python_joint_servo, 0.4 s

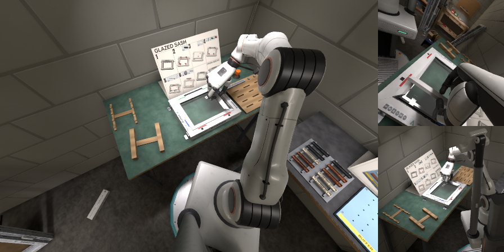R joints -11 39 80 -4 104 -168, 570 198 70, 1 0 -100, -75 66 -1, 6, tips 25 46 154, 25 82 157, 9 64 89, -15 61 80, -31 59 72. Torso joints 470. Base. Camera 4 178 698, 46 15 -87, 32 -95 0
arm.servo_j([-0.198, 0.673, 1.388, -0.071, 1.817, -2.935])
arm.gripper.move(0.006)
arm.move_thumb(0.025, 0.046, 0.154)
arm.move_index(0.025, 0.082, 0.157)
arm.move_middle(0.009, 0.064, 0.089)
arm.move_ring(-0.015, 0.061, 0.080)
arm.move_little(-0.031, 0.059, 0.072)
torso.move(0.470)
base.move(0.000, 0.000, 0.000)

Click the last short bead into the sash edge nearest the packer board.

arm.servo_j([-0.199, 0.702, 1.395, -0.021, 1.925, -3.008])
arm.gripper.move(0.000)
arm.move_thumb(0.025, 0.050, 0.153)
arm.move_index(0.027, 0.075, 0.153)
arm.move_ring(-0.015, 0.061, 0.079)
arm.move_little(-0.030, 0.059, 0.073)
